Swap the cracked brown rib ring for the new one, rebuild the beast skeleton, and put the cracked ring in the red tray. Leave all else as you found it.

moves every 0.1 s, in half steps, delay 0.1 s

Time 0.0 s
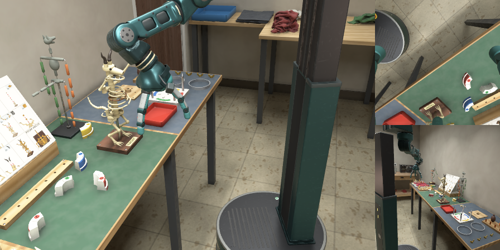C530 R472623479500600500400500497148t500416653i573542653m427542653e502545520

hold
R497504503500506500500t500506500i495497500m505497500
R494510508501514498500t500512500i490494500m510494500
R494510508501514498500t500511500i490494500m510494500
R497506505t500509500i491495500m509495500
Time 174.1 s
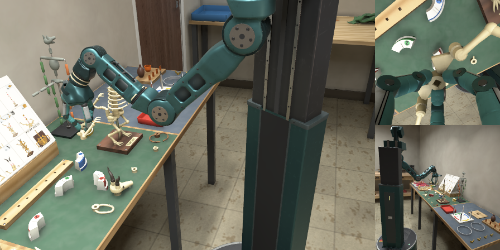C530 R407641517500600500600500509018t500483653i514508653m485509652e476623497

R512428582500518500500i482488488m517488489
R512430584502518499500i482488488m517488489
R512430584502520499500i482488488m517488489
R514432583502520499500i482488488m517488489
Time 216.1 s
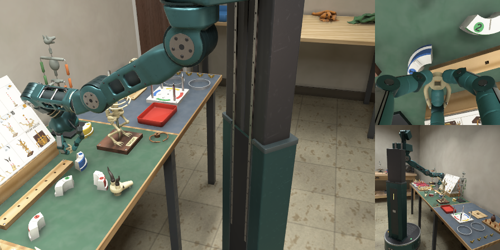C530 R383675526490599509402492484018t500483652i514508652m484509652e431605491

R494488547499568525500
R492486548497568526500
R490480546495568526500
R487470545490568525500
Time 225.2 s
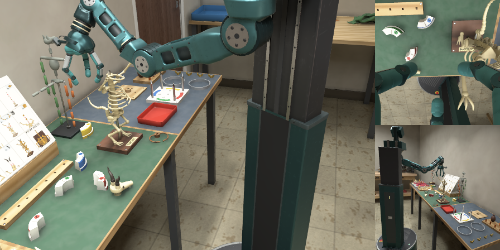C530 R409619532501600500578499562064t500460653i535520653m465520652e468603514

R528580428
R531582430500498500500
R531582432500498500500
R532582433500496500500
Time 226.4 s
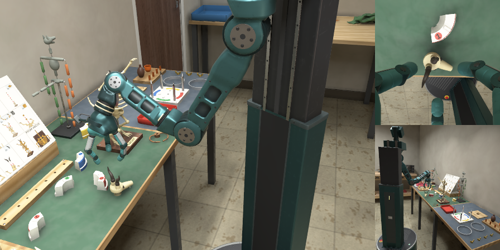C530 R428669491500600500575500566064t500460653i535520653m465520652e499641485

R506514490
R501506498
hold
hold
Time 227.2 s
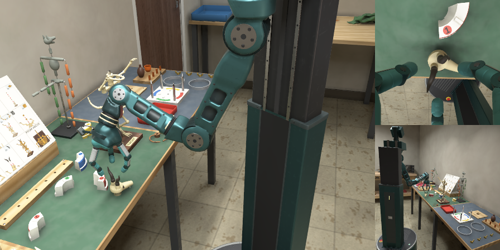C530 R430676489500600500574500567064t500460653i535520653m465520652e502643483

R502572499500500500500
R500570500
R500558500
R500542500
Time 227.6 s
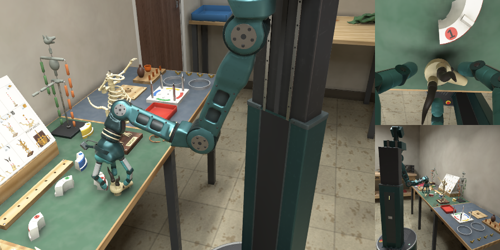C530 R430691489501600500574500567064t500460653i535520653m465520652e505644482

R500522500
hold
R500500500
Rt500504500i497498500m502499500
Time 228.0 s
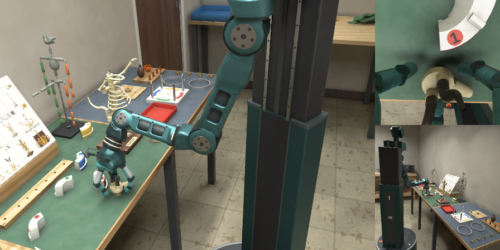C530 R430695489500600500574500567064t500460653i535520653m465520652e506644482

Rt500506500i495497500m504498500
Rt500506500m504498500
Rt500506500i495497500m504498500
Rt500506500i495497500m504498500
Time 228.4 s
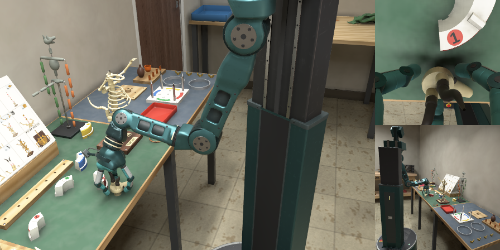C530 R430695489500600500574500567052t500467653i530517653m469518652e506644482

Rt500506500i495497500m504498500
Rt500506500i495497500m504498500
Rt500506500i495497500m504498500
Rt500503498i496498498m503498499
Rt500508497i490494496m509495497
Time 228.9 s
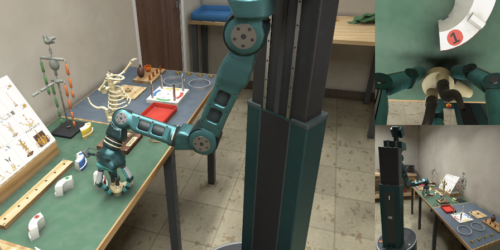C530 R430695489500600500574500567043t500473653i526515653m472516653e506644482

Rt500513494i484491492m515491493
Rt500514494i482490492m517490493
Rt500512496i485492494m514492495
Rt500510497i487493495m512493496
Rt500511496i486492494m514492495
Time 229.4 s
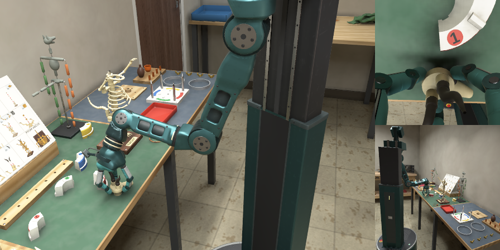C530 R430695489500600500574500567041t500474652i525514652m473515652e506644482

Rt500509497i488493496m511493496
hold
R500496500t500510496i488493495
R500484500
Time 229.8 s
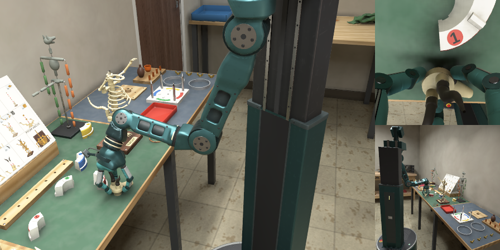C530 R430695489500600500574500567041t500474653i525514653m473515652e506644482

R501468502
R496440509500506500500
R491414519500512500500i487493495m512493495
R485398529500518500500t500511496i485492494m514492495
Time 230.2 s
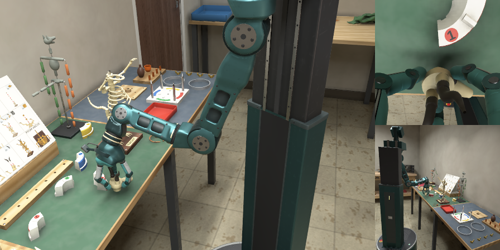C530 R429686490500600500576500565041t500474652i525514652m473515652e503643483

R481394536500522500500t500513495i484491493m516491494
R478394543499526498500i483491492m517491493
R477394546499528498500
R478396547500528500500
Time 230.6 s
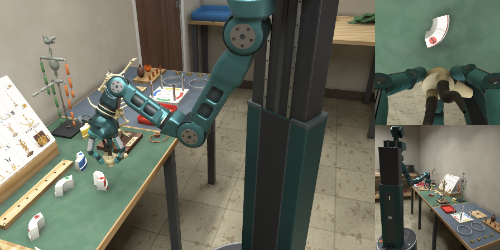C530 R425661499500600500587500549040t500474652i524514652m473515652e493638489

R478396547502530499500
R478396549502530499500
R476398550500530500500
R477398554500530500500
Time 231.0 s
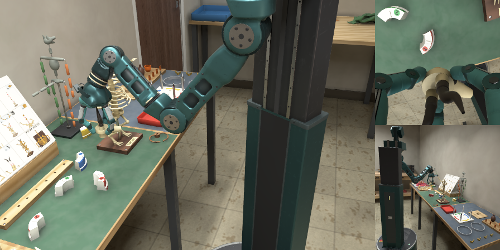C530 R421642508500600500595500532040t500474652i524514652m473515652e481627497

R478398556500530500500
R481400559500532500500
R484404562500532500500
R488410572500530500500
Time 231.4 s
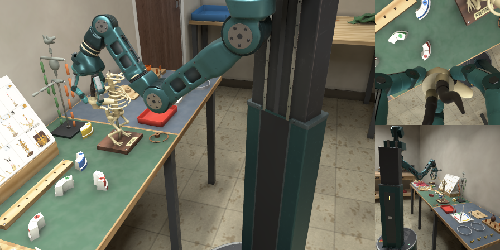C530 R416621520500600500600500510040t500474652i524514652m473515652e470612506

R495416580500530500500
R502430591499530498500
R508448599499530498500
R513476608502528499500
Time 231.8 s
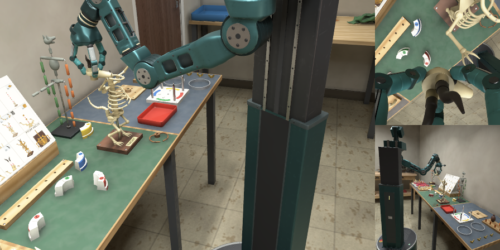C530 R415605538501600498599499488040t500474652i524514652m473515652e467598517

R514500612502524501500
R514516606502520501500
R513520596502518501500
R509518570502514501500
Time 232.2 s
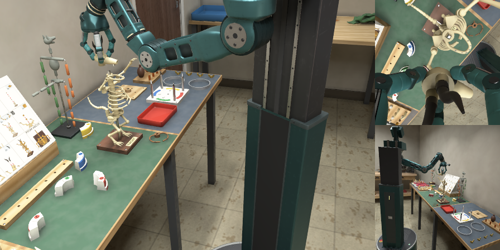C530 R419605563500600499595499469040t500474652i524514652m473515652e472593527

R506510544502510501500
R501504518
hold
R499500498
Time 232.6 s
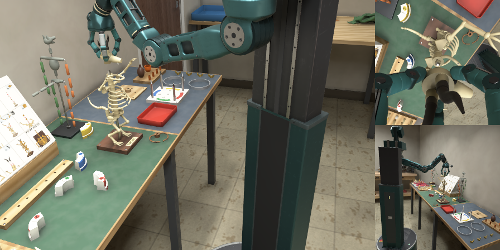C530 R419607569500600500594500465040t500474652i524514652m473515652e473592529

hold
R500502500
R500510500
R501522502499502498500
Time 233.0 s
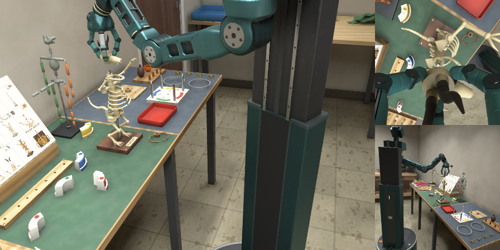C530 R419607569500600500594500465040t500474652i524514652m473515652e473592529

R501530502
R500532500500502500500
R500528500
R500520500
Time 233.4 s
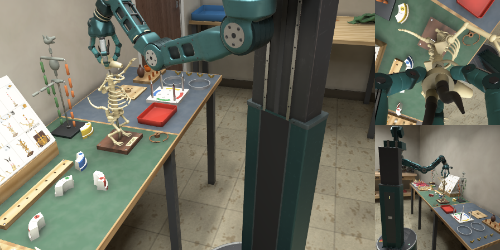C530 R419614569500600500593500464040t500474652i524514652m473515652e474596528

R502518499
R502520499t500510496i487494495m513493495
Rt500503499i496498499m504497499
R500504500t500499500i501500500m499500500
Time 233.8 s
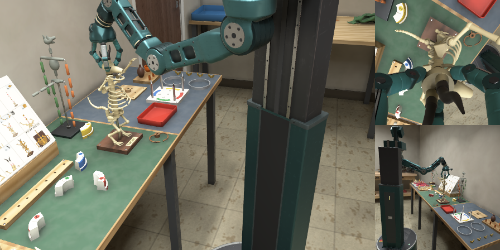C530 R419618569500600500593500464041t500474652i525514652m473515652e475599527

Rt500499500m499501500
Rt500498500i501501500m499501500
Rt500498500i502501500m498501500
Rt500493500i505503500m496503500
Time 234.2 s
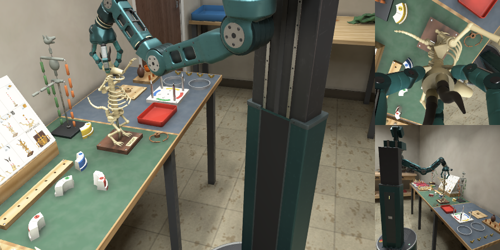C530 R419618569500600500593500464045t500471653i527515653m471517652e475599527

Rt500489500i508505500m492505500
Rm494503500
Rm498501500
hold
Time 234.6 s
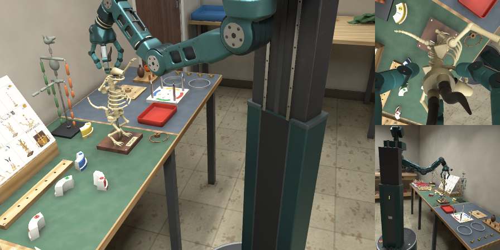C530 R419618569500600500593500464064t500460653i535520653m465520653e475599527

hold
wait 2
R500488500
R499472498
R500454500
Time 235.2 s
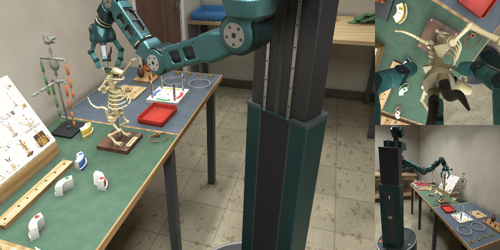C530 R419615569500600500593500464064t500460653i535520653m465520653e475597527

R500444500
R500438500
R502436499
R500436500
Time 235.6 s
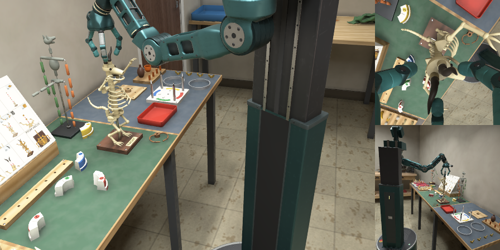C530 R419601569500600500593500464064t500460653i535520653m465520653e472588530

R506440498t500503500i497498500m503499500
R530460488501498504500t500509500i492496500m507496500
R561486480500494508500t500513500i489494500m511494500
R579524479500494508500t500502499i497498499m503498499
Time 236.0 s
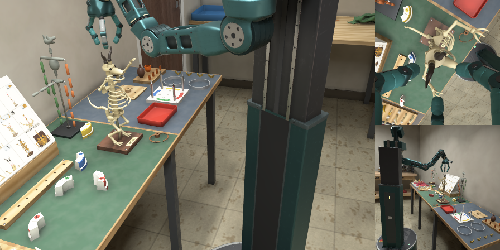C530 R427595567496600501594504466045t500470653i527516653m473516653e474588531

R585552485500494508500t500507498i491495497m509495497
R581574495501494504500t500503500i497498500m503498500
R573584503500494500500t500505499i495497499m504497499
R566590507499494498500t500508498i491495497m509495497
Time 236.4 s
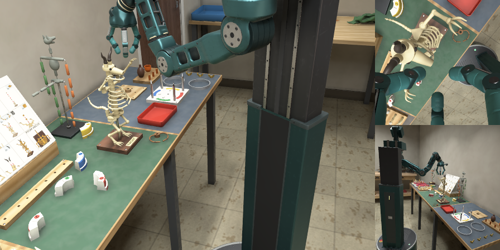C530 R443610566493600501595507470035t500474651i522513651m478513651e485606531

R561590511t500500501i499500500m500500501
R557592512499496498500t500503499i496498499m504498499
R551594513499494498500t500496501i505503502m496503502
R544596517498494499500t500497501i504502502
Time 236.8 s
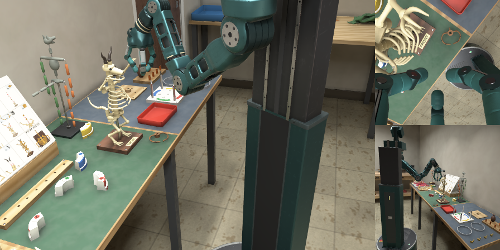C530 R453627568494600501596506473029t500476651i519511651m480511651e498621527

R537600521498494499500
R525602522499494498500
R516604523499492498500
R508604523501492498500
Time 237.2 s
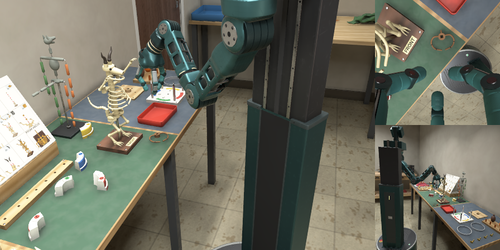C530 R459648573495600499597504478036t500473652i523513652m477513652e506629522

R501604520501490496500
R495604520501490496500
R491604519501488498500
R490598517501490498500
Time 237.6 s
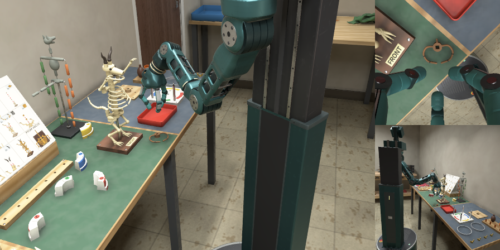C530 R458673578499600499599501486036t500473652i523513652m477513652e508632520

R491586513501490498500
R492562510501492498500
R495536505
R497516503502498501500
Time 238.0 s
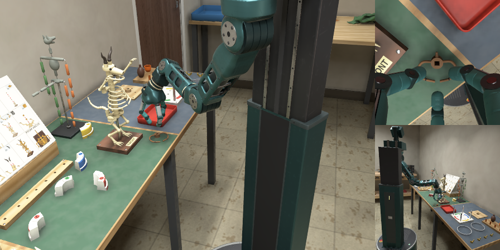C530 R457685579501600499600499490036t500473652i523513652m477513652e507631521

hold
hold
hold
R500512500
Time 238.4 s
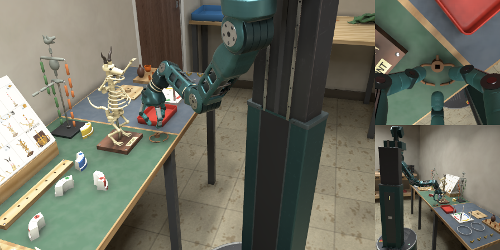C530 R457685580500600500600500491036t500473652i523513652m477513652e507631520

R499528502
R498546501499498498500
R500554500
R500550500
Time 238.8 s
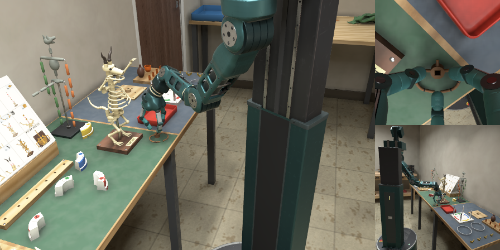C530 R457695580501600500600499492036t500473652i523513652m477513652e507630521

R501536502
R500516500
hold
R500500500
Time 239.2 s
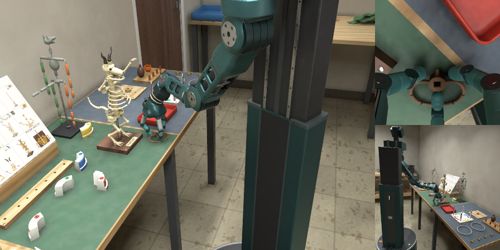C530 R457699580501600500600499492036t500473652i523513652m477513652e506630522

Rt500503500i498499500m501499500
Rt500505500i496498500m503498500
Rt500505500i496497500
Rt500505500i496497500m503498500
Rt500505500i496497500m503498500
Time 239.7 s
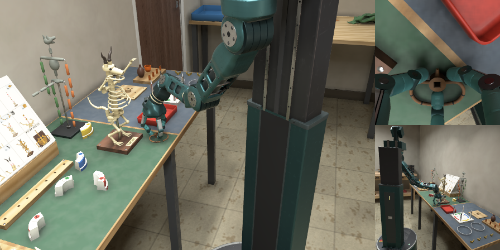C530 R457699580501600500600499492027t500479652i519511653m480512652e506629522

Rt500505500i496497500m503498501
Rt500505500i495497500m499500500
Rt500505500i500500499
Rt500506499
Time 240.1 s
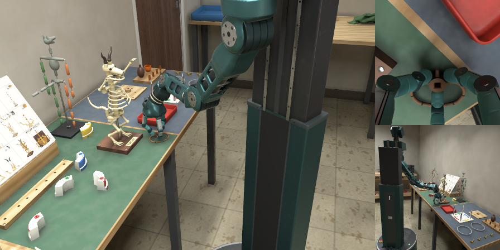C530 R457699580501600500600499492022t500483653i515509653m480512653e506629522

Rt500504498i494497498m507496498
Rt500507496i486492494m516491494
Rt500508495i485491493m518490492
Rm517491492
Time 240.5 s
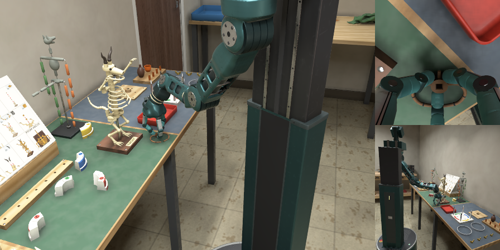C530 R457699580501600500600499492018t500487652i514508652m481511653e506629522

hold
Ri486493493
Ri486493493
Ri486493493
R500498500i486493493
R500486500i486494493
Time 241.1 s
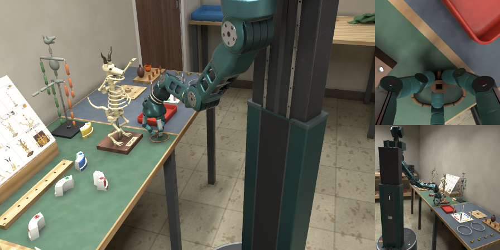C530 R457699580501600500600499492018t500487651i514508652m481511653e506629522

R500468500i486494493
R500444500i485494493
R499428498i485494493
R501438498i484494492m518490491
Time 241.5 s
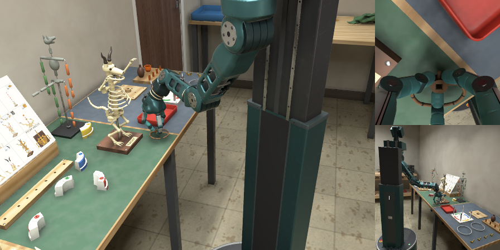C530 R457690580500600500600500492018t500487651i514508652m480511653e507630521

R502458499t499509496i482493490m520489490
R500480500t499509495i481492489m521489489
Rt499509495i481493489m521489489
Rt499509495i481493489m520489489
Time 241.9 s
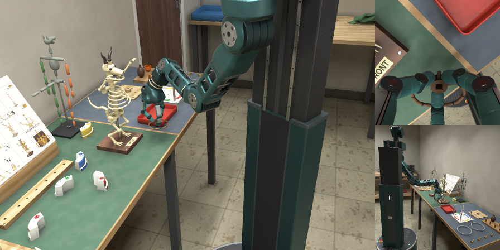C530 R457683580501600500600499492017t500487651i513508652m481511653e507630521

Rt499509496i481493490
R500498500t499509496i481493490m520489490
Rt499509496i481494490m520489490
Rt499509496i481494490e500506500
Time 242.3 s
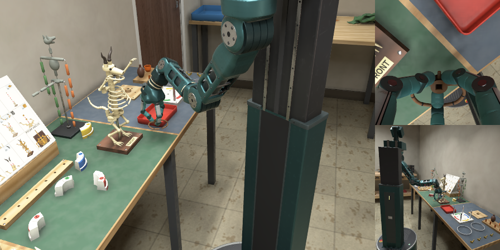C530 R457682580501600500600499492017t500487651i513508652m481511653e507630521

Rt499509495i481494489m520489489e500512500
Rt499509495i481494489m520489489e501518502
Rt499508495i481494489m520489489e499520502
R500498500t499508496i481494489m520489489e499524502
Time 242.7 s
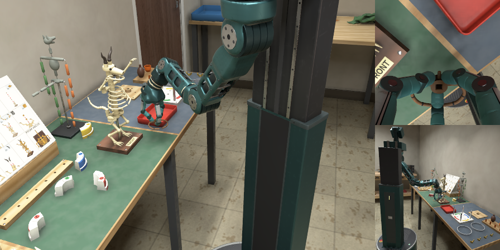C530 R457683580501600500600499492017t500487651i513508652m481511653e506633521

Rt499508497i481494490m520489490e499526504
Rt499508497i481495490m520489490e497528505
R500498500t499508496i481495490m520489489e498530507
Rt499508496i481495490m520489489e496534507
